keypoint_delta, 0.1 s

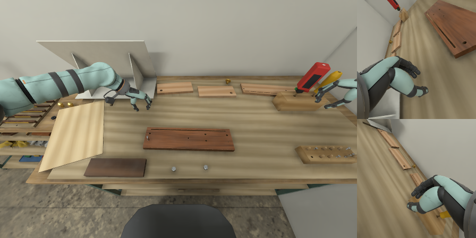R 506 304 310, -13 99 1, -36 -6 93, 18, tips 12 25 104, 17 54 105, 4 58 105. L -169 427 400, -2 100 -5, -95 -3 -31, 34, tips 13 -16 105, 18 -62 105, 4 -63 105. Base. Head 0 42. Camera 481, 0 79 62, 100 0 0

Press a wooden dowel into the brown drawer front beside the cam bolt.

R492515465503499512510501487t502513495i500490497m500495499 L500500500496499499505500502t500500500i500500500m500500500 B500500500
